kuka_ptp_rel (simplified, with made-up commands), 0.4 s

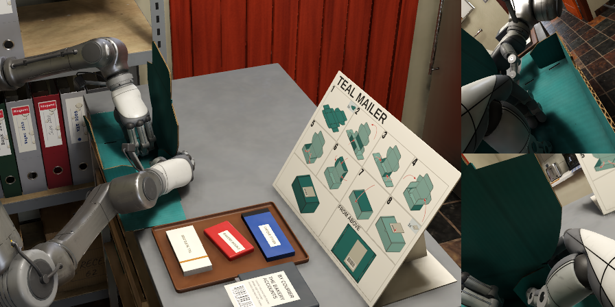R joints 6 22 -40 94 -3 -15 101, 591 -51 903, 26 88 -40, 96 -28 0, 13, tips 17 38 133, 24 66 134, 7 68 134, -12 65 131. L joints 26 19 -30 96 59 -80 -54, 568 70 879, 7 -2 -100, 5 100 -2, 28, tips 15 -29 134, 25 -73 135, 6 -73 135, -11 -73 131. Torso joints 875. Base. Camera -71 -1319 1864, 46 70 -55, 83 -55 0

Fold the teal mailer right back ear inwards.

R: PTP_REL {A1 -0.03, A2 -0.18, A3 0.00, A4 0.04, A5 -0.12, A6 -0.12, A7 -0.05}
R: GRIP(2.3)
R: SET_thumb({thumb_x 0.0, thumb_y 4.3, thumb_z -1.0})
R: SET_index({index_x 0.2, index_y -2.5, index_z 0.0})
R: SET_middle({middle_x 0.0, middle_y -3.1, middle_z 0.1})
R: SET_ring({ring_x 0.0, ring_y -1.6, ring_z 0.0})
L: GRIP(31.0)
L: SET_thumb({thumb_x -1.0, thumb_y 1.0, thumb_z 0.1})
